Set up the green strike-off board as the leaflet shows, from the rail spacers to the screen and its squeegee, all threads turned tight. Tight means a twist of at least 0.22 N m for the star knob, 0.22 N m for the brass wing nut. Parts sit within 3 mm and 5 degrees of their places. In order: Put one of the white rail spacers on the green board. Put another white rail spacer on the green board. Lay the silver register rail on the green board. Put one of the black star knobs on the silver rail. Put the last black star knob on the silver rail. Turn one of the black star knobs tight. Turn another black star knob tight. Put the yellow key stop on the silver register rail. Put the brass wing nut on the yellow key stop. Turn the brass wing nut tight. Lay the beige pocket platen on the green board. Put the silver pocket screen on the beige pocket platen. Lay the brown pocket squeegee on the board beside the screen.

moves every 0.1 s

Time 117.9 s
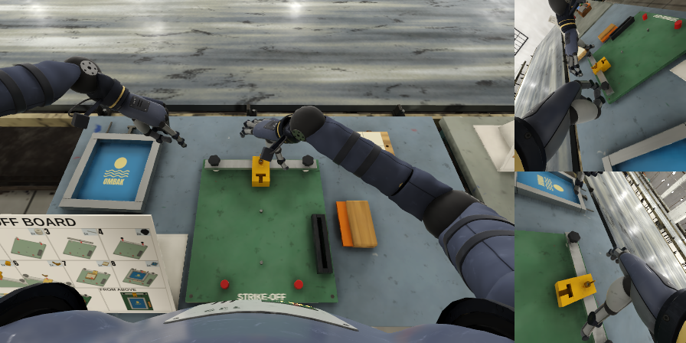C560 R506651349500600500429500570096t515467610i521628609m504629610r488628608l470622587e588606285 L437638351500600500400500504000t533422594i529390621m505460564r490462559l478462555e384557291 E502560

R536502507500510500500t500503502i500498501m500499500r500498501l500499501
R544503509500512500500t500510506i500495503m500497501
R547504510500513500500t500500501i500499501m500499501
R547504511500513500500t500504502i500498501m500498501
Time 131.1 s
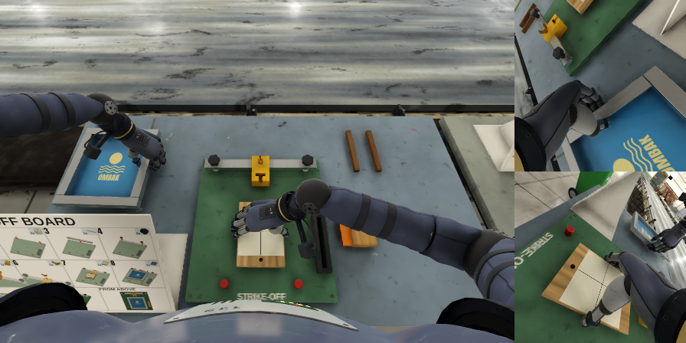C560 R504666295499600497400499501096t515480619i521612620m504611623r487611619l472604602e601611269 L417665348466594504407465510023t517473624i520435624m504435624r488438621l472436609e388562296 E502560

hold
L500500502
Lt499470488
hold
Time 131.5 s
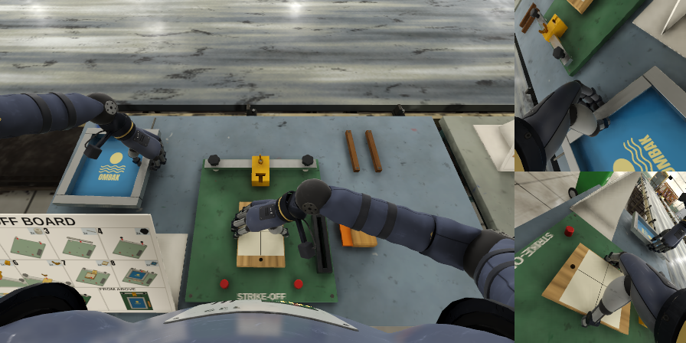C560 R504666295499600497400499501096t515480619i521612620m504611623r487611619l472604602e601611269 L418665348466594504407465510023t516473624i520435624m504435624r488438621l472436609e389562296 E502560

hold
R501509500
R501509501
R501510499
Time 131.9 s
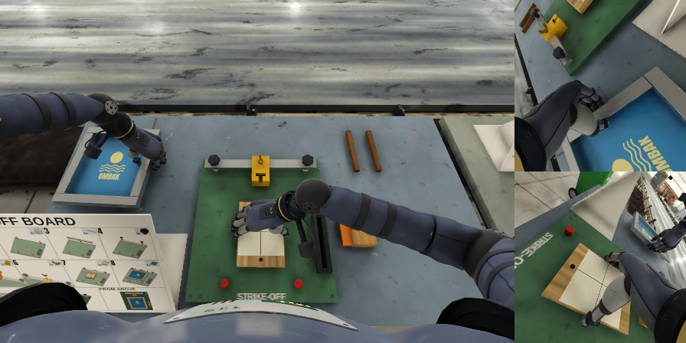C560 R504666295499600497400499501096t516480619i521612620m504611623r488611619l472604602e601611269 L418665348466594504407465511023t516473624i520435624m504435624r488437621l472436609e389562296 E502560

R500509497
hold
R499510499
R501509499 L499499501
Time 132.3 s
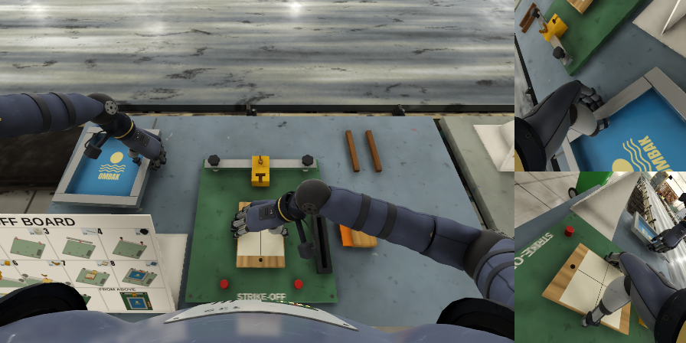C560 R503666295499600497400499501096t516479619i521611621m504611623r487611619l472604602e600611268 L417665348466594504407465511023t516473624i520435624m504435624r488437621l472436609e389562296 E502560

R503509499
R502509499 Lt498470488
R501509499
hold
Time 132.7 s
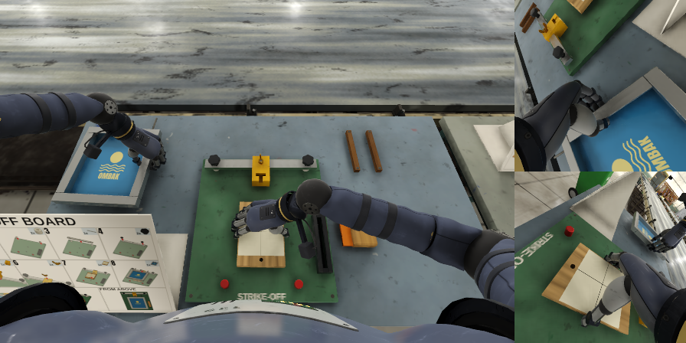C560 R504666295499600497400499501096t516480619i521612620m504611622r487611619l472604602e601611268 L417665348466594504407466510023t515473624i520435624m504435624r487437621l472436609e389562296 E502560

hold
hold
R501506499
R501502499
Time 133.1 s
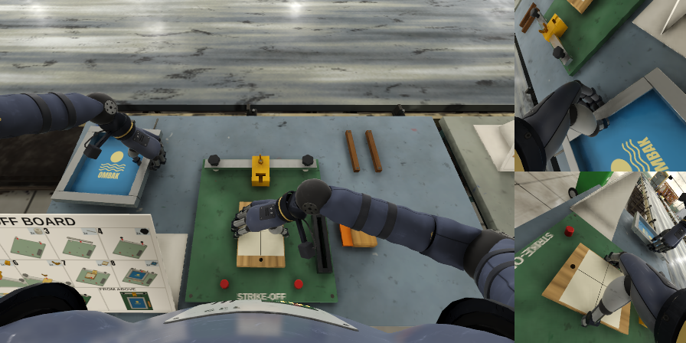C560 R504666295499600497400500501096t516480619i521612620m504611623r487611619l472604602e601611268 L417665348466594504407465511023t514473624i520436624m504435624r487437621l472436609e389562296 E502560

R501496499
R500491499
R500491500
R501495499
